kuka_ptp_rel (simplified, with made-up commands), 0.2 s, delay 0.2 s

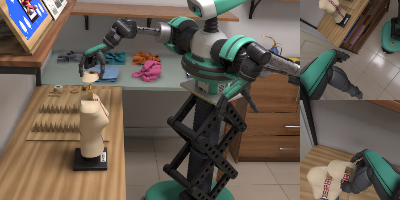R joints 102 19 -81 78 55 -91 102, 634 -32 370, 22 26 -94, 76 -65 0, 42, tips 16 8 124, 15 85 125, 7 45 63, -11 43 56, -22 42 51. L joints 69 97 -42 98 108 -101 -44, 338 494 362, -23 27 -93, -60 72 36, 96, tips 15 12 123, 21 -106 124, 4 -106 125, -13 -107 122, -28 -104 102. Torso joints 288. Base. Camera 1272 1248 910, -54 -73 -41, -82 57 6

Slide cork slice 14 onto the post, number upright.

R: PTP_REL {A1 0.56, A2 -1.83, A3 -0.69, A4 -3.24, A5 1.53, A6 2.79, A7 -3.30}
R: GRIP(27.0)
L: PTP_REL {A1 0.03, A2 0.02, A3 0.04, A4 0.08, A5 0.02, A6 -0.03, A7 0.07}
